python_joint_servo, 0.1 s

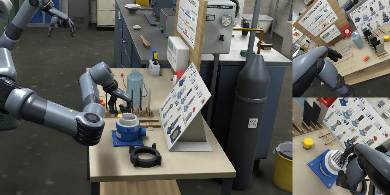R joints 60 47 -59 121 45 -93 78, 546 -41 979, -8 -2 -100, 100 0 -8, 7, tips 17 30 107, 25 62 109, 6 44 75, -13 40 67. L joints 4 71 50 124 85 -111 21, 396 457 1206, 0 0 -100, -100 1 0, 96, tips 17 11 123, 29 -104 124, 6 -105 125, -13 -41 67. Torso joints 630. Camera 24 -1535 1744, 36 84 -39, 93 -37 6
right.servo_j([1.054, 0.824, -1.030, 2.106, 0.779, -1.620, 1.354])
right.gripper.move(0.007)
right.move_thumb(0.017, 0.030, 0.107)
right.move_index(0.025, 0.062, 0.109)
right.move_middle(0.006, 0.044, 0.075)
right.move_ring(-0.013, 0.040, 0.067)
left.servo_j([0.072, 1.245, 0.872, 2.164, 1.480, -1.945, 0.363])
left.gripper.move(0.096)
left.move_thumb(0.017, 0.011, 0.123)
left.move_index(0.029, -0.104, 0.124)
left.move_middle(0.006, -0.105, 0.125)
left.move_ring(-0.013, -0.041, 0.067)
torso.move(0.630)

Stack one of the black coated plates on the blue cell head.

right.servo_j([1.048, 0.905, -0.925, 2.135, 0.881, -1.571, 1.251])
right.move_thumb(0.017, 0.029, 0.107)
right.move_index(0.025, 0.063, 0.109)
right.move_ring(-0.013, 0.040, 0.066)
left.servo_j([0.065, 1.324, 0.757, 2.196, 1.513, -1.811, 0.439])
left.gripper.move(0.078)
left.move_thumb(0.017, -0.001, 0.124)
left.move_index(0.028, -0.092, 0.125)
left.move_middle(0.006, -0.092, 0.125)
torso.move(0.629)
